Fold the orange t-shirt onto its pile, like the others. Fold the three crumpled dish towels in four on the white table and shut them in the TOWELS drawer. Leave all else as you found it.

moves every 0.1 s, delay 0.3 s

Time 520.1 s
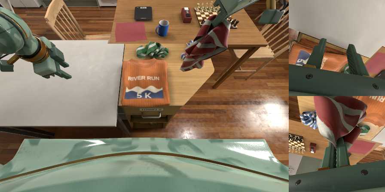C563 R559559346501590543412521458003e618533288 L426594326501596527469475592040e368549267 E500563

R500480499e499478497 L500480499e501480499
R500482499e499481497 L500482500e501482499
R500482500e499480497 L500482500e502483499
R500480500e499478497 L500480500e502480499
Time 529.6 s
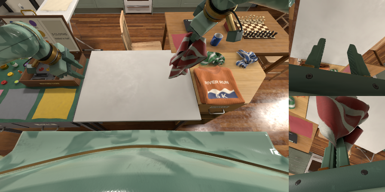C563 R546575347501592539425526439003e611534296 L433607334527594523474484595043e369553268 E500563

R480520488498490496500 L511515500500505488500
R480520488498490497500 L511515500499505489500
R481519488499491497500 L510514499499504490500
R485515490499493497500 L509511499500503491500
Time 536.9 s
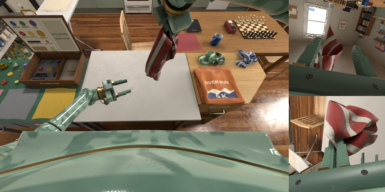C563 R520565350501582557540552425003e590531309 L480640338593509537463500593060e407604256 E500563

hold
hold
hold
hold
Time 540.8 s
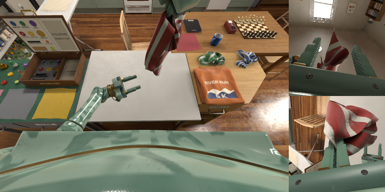C563 R520552350502582557540552425003e589522309 L494632340594488532468500595060e426609260 E500563

R500494499 L516492503502501494500e521499510
R500495499 L516492504502502494500e521497511
L516493503502502494500
R500498500 L516492504502501495500
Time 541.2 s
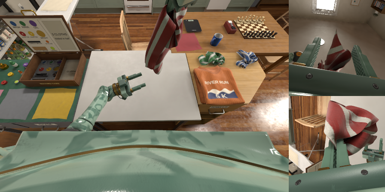C563 R520549350502582557540552425003e588520308 L501629342593478529470500595060e435609263 E500563

L515492504
L515492504
L516493503
L516493504
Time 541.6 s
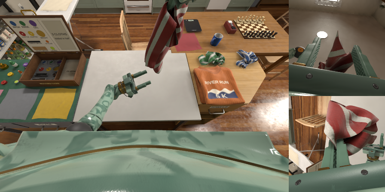C563 R520547350502582557540552425003e588519308 L507626343591469527472500596060e443607268 E500563

L516493505
L515494505
L515494504
L515493504
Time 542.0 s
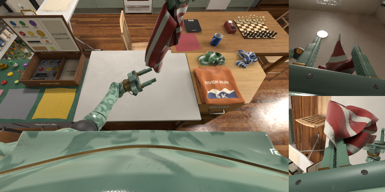C563 R520547350502582557540552425003e588519308 L514622345591469527472500596060e447606269 E500563

L512495504
L509496503
hold
L501499500
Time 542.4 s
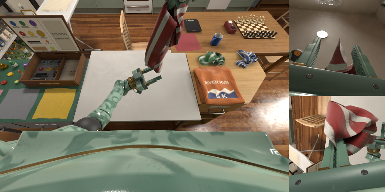C563 R520547350502582557540552425003e588519308 L520620347591469527472500596060e451605271 E500563

hold
hold
hold
hold
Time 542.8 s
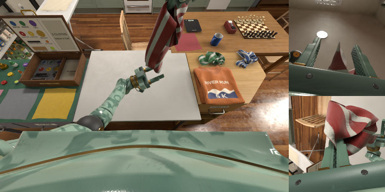C563 R520547350502582557540552425003e588519308 L523619348591469527472500596060e452604272 E500563

hold
hold
L500500499500500500486
hold
hold
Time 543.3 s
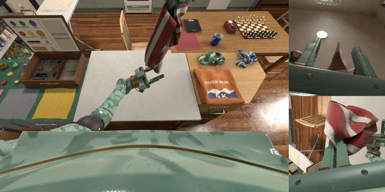C563 R520547350502582557540552425003e588519308 L523619348591469527472500596060e452604272 E500563

hold
L500499500500500500485
hold
hold
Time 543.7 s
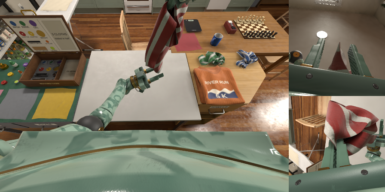C563 R520547350502582557540552425003e588519308 L523619348591469527472500596046e452604272 E500563

hold
L500500499500500500485
hold
hold
hold
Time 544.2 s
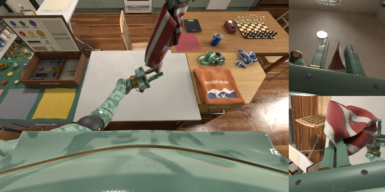C563 R520547350502582557540552425003e588519308 L523619348591469527472500596031e452604272 E500563

L500499500500500500484
hold
hold
hold
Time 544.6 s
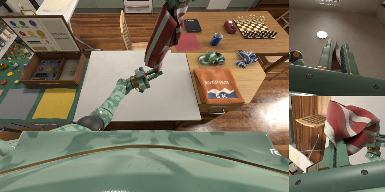C563 R520547350502582557540552425003e588519308 L523619348591469527472500596016e452604272 E500563

hold
hold
hold
hold
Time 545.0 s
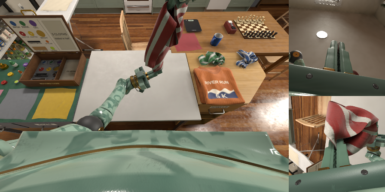C563 R520547350502582557540552425003e588519308 L523619348591469527472500596002e452604272 E500563

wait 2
R504500499500500501500 L497499499496501499500
R508501499499500503500 L494497499491502498500
R512502499499500505500 L491495498487503498500
R515503499498500506500 L489493498484504498500
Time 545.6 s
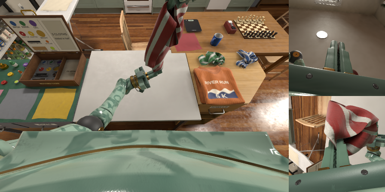C563 R520547350501582557540552425003e588519308 L523619348591469527472500596002e452604272 E500563

R516504500498501506500 L488493498482504497500
R515505500498501506500 L488492498482504496500
R514506500498501506500e519517492 L488492498482504496500
R514506499498500506500e517518492 L488492498482504497500e479502495
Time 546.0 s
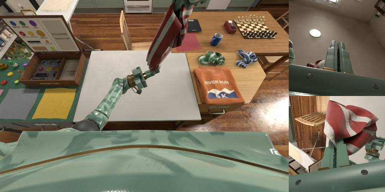C563 R525548349496583556536553423003e594522306 L519617348592472528477521595002e448606269 E500563

R514507499498500506500 L488491498482504497500e477502496
R513508500498501507500 L488491498482504497500
R512508500498501507500 L489490498482504497500
R512508499498501506500 L489490499482504497500
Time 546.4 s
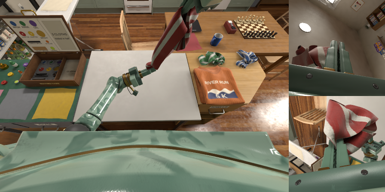C563 R531551349488584553531554422003e602529303 L514614347592476530484546587002e440608266 E500563

R512509499498501506500 L489490499482504496500
R511509500498501507500 L489489499482504496500
R509510500498500507500 L490489498482504497500
R508510500498500506500 L490489499482504497500
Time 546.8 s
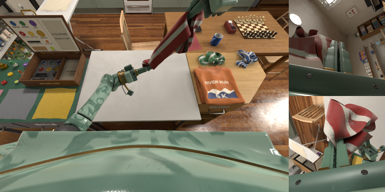C563 R536555349481584551524554420003e608535298 L509610347593480530491568573002e431608265 E500563

R508510500498501506500 L490489499482504497500
R507510499498501507500 L490489499482504497500
R506511499498501508500 L491488498482503497500
R506512500497501509500 L491488498482502497500e477490505
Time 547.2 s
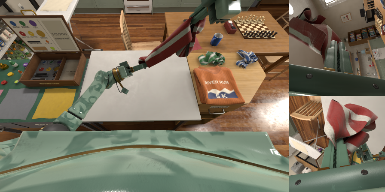C563 R540559349473583549519554418003e614540293 L505605346594484530498585552002e422606266 E500563

R506513500496501509500 L491487499482501497500e476488505
R505514500496502510500 L490486499481500497500
R505516500496502510500 L490486499481500497500
R505518499496502510500 L491485499482500496500
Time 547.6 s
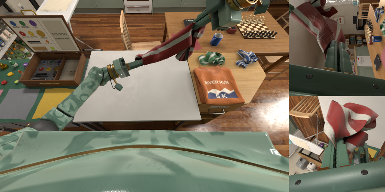C563 R543564349464581546511552415003e618546288 L501600346595488530503596528002e413602268 E500563

R505519499496502510500 L491484498482500497500
R505520500496502511500 L491483499481500497500
R504520500497502510500 L491483499481500497500
R503520500497502510500 L492483499482500497500
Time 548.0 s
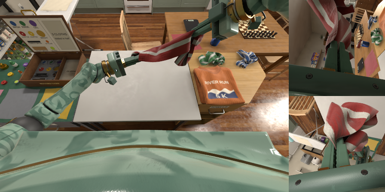C563 R545571349454578542501548412003e622551282 L497594346594492532508600501002e404597270 E500563

R503520500496501510500 L492484499482501497500
R503520500496501510500 L493484499482501497500
R502520500496502510500 L494484500481500497500e485479508
R502519500496502510500 L494483500481500497500
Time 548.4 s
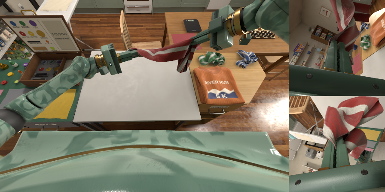C563 R547580349443572539492543410003e624556276 L494587345594497533512596474002e394588273 E500563

R501517499496502510500 L494484500482499497500
R500516499496502510500 L495485500482499497500
R499516499496502510500 L496485499482498497500
R497516499496502510500 L497485500482498497500
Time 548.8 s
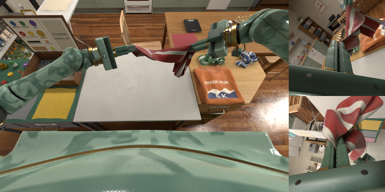C563 R547588349434566536485536408003e625561271 L491581345595503532515585449002e387579277 E500563

R496516499496503510500 L497485500482498497500e491477506
R495516499496503510500 L496486500481498497500
R493515498496503510500 L496486499481497496500
R492515498496502510500 L496486500481497496500
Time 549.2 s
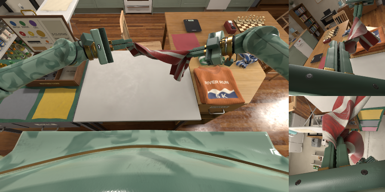C563 R546595349426557535477527407003e625566268 L490575345594508533520568429002e382568281 E500563

R491515498496502510500 L497486500482497497500
R491515498496503510500 L497486500482498497500
R490514498496503509500 L497486500482498497500
R489514498496502509500 L497486499481498497500e497479503
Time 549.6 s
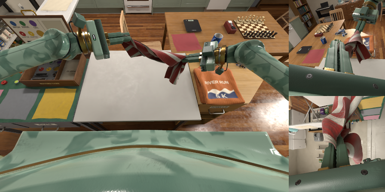C563 R543602348419548534471518406003e622572266 L488569345593512534525545414002e379558283 E500563

R488514497496502510500 L498486499481497497500e498482502
R487514497496502510500 L499487500482497497500e499481503
R490510498497502507500 L500489500486498497500
R493507499497502505540 L500493500490499498500
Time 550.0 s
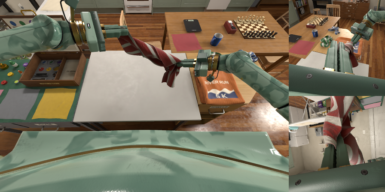C563 R539608347414538535466508406003e618579264 L487564345593518532529519406002e377547285 E500563

R497503499498501503540 L500496499495499499500
R498501499500500501537
hold
hold
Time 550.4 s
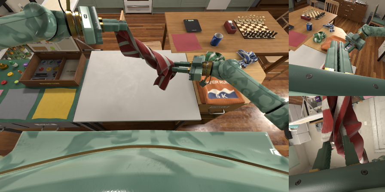C563 R535612347412531535463500407038e614585263 L487560345593521531532501405002e377541286 E500563

hold
hold
hold
hold
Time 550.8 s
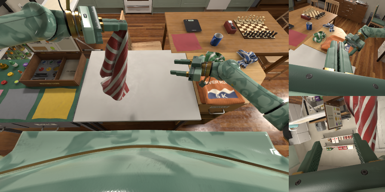C563 R535612347412531535463500407060e614585263 L487560345593521532532501405002e377540286 E500563

hold
hold
hold
hold
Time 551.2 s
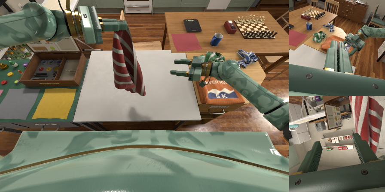C563 R535612347412531535463500407060e614585263 L487560345593521532532501405002e377540286 E500563

hold
hold
R503507498500500501500
R505515496
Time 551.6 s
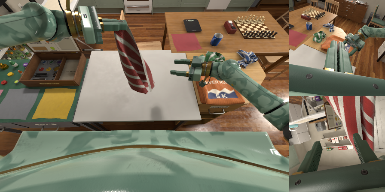C563 R535612347412531535463500407060e614585263 L487560345593521532532501405002e377540286 E500563

R507523494501500502500
R509527493501500503500
R509531492501500504500
R509531492501500504500
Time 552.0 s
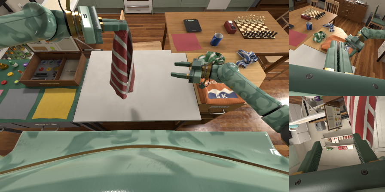C563 R536616346411530535463500407060e613587261 L487560345593521532532501405002e377540286 E500563

R509531492501500503500e488512493
R509531492501500503500e487511496
R509530493501500503500e484512497
R509529493501500503500e479515497
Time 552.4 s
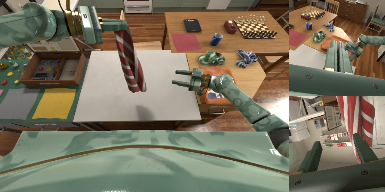C563 R540629342410524535464500407060e608593257 L487560345593521532532501405002e377540286 E500563

R507524494501500503500e479514497
R504517495e483511498
R502508497e491505499
R501503499500500500500
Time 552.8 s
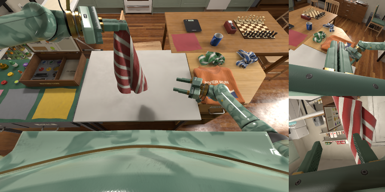C563 R544641340408519536464500407060e601599255 L487560345593521532532501405002e377540286 E500563

R500500500
hold
hold
hold
